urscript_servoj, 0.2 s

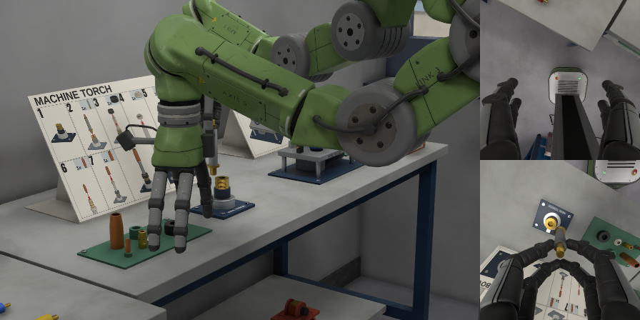R joints 37 23 33 53 127 140 -2, 502 -518 987, 1 1 -100, -2 100 1, 13, tips 18 -14 146, 18 15 146, -18 5 146, -18 -5 146. L joints -18 -47 86 71 124 142 -127, 375 100 987, 0 0 -100, 0 -100 0, 126, tips 18 74 147, 18 -74 147, -18 -74 147, -18 74 147. Torso joints 806. Base. Camera 64 1147 1363, 20 -95 -25, -98 -21 -1
servoj([0.6538, 0.4063, 0.5781, 0.9189, 2.2102, 2.4413, -0.0374]) # right
rq_move(228) # right
set_thumb([0.018, -0.014, 0.146]) # right
set_index([0.018, 0.015, 0.146]) # right
set_middle([-0.018, 0.005, 0.146]) # right
set_ring([-0.018, -0.005, 0.146]) # right
servoj([-0.3164, -0.8212, 1.4946, 1.2472, 2.1717, 2.4825, -2.2250]) # left
rq_move(0) # left
set_thumb([0.018, 0.074, 0.147]) # left
set_index([0.018, -0.074, 0.147]) # left
set_middle([-0.018, -0.074, 0.147]) # left
set_ring([-0.018, 0.074, 0.147]) # left
set_torso([0.806])
set_base([0.000, 0.000, 0.0000])

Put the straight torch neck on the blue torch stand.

servoj([0.6971, 0.4259, 0.5596, 0.9029, 2.2226, 2.4133, -0.0624]) # right
rq_move(255) # right
set_thumb([0.018, 0.007, 0.135]) # right
set_index([0.018, -0.015, 0.130]) # right
set_middle([-0.018, -0.024, 0.127]) # right
set_ring([-0.018, 0.024, 0.127]) # right
servoj([-0.3147, -0.8213, 1.4943, 1.2471, 2.1721, 2.4817, -2.2262]) # left
set_base([0.000, 0.000, 0.0001])
